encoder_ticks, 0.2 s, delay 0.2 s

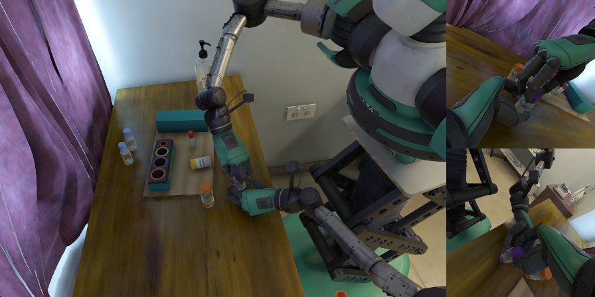R joints 102 53 -114 110 119 -48 -63, 396 -101 845, -1 -2 -100, -22 98 -2, 20, tips 15 28 124, 25 63 126, 6 62 125, -10 42 56, -22 42 51. L joints 43 38 -89 114 146 40 -23, 396 -95 799, 15 -89 -43, -98 -17 1, 27, tips 15 -23 125, 23 -65 125, 6 -65 125, -10 -43 56, -22 -42 51. Torso joints 237. Base. Camera 548 428 1508, -15 -68 -72, -96 27 -6
3205,2653,752,3303,3407,1497,1327,20,15,28,124,25,63,126,6,62,125,-10,42,56,-22,42,51,2541,2481,1037,3346,3706,2503,1788,27,15,-23,125,23,-65,125,6,-65,125,-10,-43,56,-22,-42,51,237,0,0,2048

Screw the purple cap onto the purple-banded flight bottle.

3285,2720,638,3460,2988,1699,2011,5,18,52,116,21,50,121,6,52,121,-11,43,56,-22,42,51,2539,2480,1037,3343,3704,2502,1790,11,18,-54,115,21,-48,119,5,-52,120,-10,-43,56,-21,-42,51,238,0,0,2048
